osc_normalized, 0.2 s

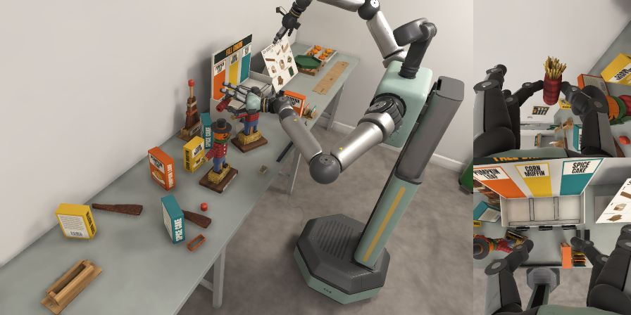R 713 -223 484, 42 3 -91, 4 -100 -2, 62, tips 0 -41 145, 23 102 129, 0 39 147, -23 102 129. L 663 387 397, 94 31 -12, -7 -18 -98, 23, tips 0 22 144, 23 -78 145, 0 -19 146, -23 -79 145. Base. Camera 70 1435 1095, 35 -69 -63, -87 -49 6

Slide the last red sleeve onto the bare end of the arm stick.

[0.000, 0.000, 0.000, 0.000, 0.000, 0.000, 0.01, 0.000, 0.000, 0.000, 0.000, 0.000, 0.000, 0.000, 0.000, 0.000, 0.000, 0.000, 0.000, 0.005, -0.066, -0.012, 0.092, -0.021, 0.024, 0.86, 0.000, 0.000, 0.000, 0.000, 0.000, 0.000, 0.000, 0.000, 0.000, 0.000, 0.000, 0.000, 0.000, 0.000, 0.000]
